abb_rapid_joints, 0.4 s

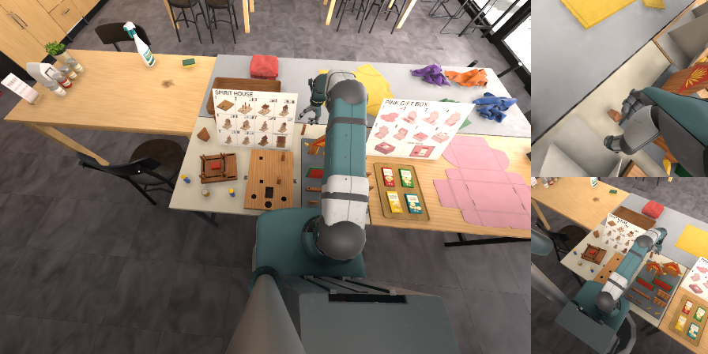R joints 5 65 62 53 85, 701 -21 99, 0 60 -80, 0 -80 -60, 37, tips 15 22 124, 23 73 96, 5 75 103. Torso joints 726. Base. Head 1 65. Camera 1 174 856, 42 1 -91, 2 -100 0
MoveAbsJ [5.0,65.1,62.0,53.0,84.8], vmax, fine, tool0;
g_MoveTo 37.0;
Set_thumb [15.3,21.8,124.2];
Set_index [23.3,72.6,96.4];
Set_middle [4.7,75.0,102.7];
Set_torso [726.4];
Set_base [0.0,0.0,0.0];
Set_head [1.2,65.1];

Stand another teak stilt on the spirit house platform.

MoveAbsJ [5.0,65.4,62.6,52.1,88.8], vmax, fine, tool0;
g_MoveTo 37.6;
Set_thumb [15.2,21.8,124.0];
Set_index [23.3,72.7,96.3];
Set_middle [4.7,75.0,102.6];
